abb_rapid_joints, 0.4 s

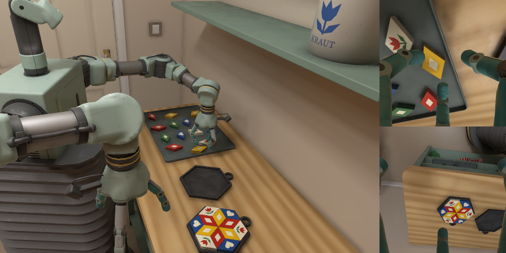R joints -16 119 26 120 -92 99 99, 355 -373 284, 0 0 -100, 0 100 0, 142, tips 0 -82 147, 71 41 147, -71 41 147. L joints 84 42 -91 90 -126 101 -39, 541 251 67, 0 0 -100, 56 -83 0, 54, tips 0 36 146, 30 -17 146, -31 -17 147. Torso joints 394. Base. Camera 468 -773 749, 0 86 -51, 100 2 4
T_ROB_R: MoveAbsJ [-16.0,119.3,26.4,120.5,-92.1,98.9,99.2], vmax, fine, tool0;
T_ROB_R: g_MoveTo 142.1;
T_ROB_R: Set_thumb [0.0,-81.8,146.7];
T_ROB_R: Set_index [70.7,40.8,146.7];
T_ROB_R: Set_middle [-70.7,40.8,146.7];
T_ROB_L: MoveAbsJ [83.7,41.9,-91.4,89.8,-126.4,101.5,-39.4], vmax, fine, tool0;
T_ROB_L: g_MoveTo 54.3;
T_ROB_L: Set_thumb [0.0,35.5,146.4];
T_ROB_L: Set_index [30.2,-17.3,146.4];
T_ROB_L: Set_middle [-30.5,-17.5,146.8];
Set_torso [394.3];
Set_base [0.0,0.0,0.0];

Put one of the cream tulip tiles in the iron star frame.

T_ROB_L: MoveAbsJ [82.5,45.3,-89.4,85.8,-127.3,102.2,-28.4], vmax, fine, tool0;
T_ROB_L: g_MoveTo 55.6;
T_ROB_L: Set_thumb [0.0,35.9,146.3];
T_ROB_L: Set_index [31.1,-17.4,146.6];
T_ROB_L: Set_middle [-31.4,-17.9,146.9];
Set_base [0.0,0.1,0.0];
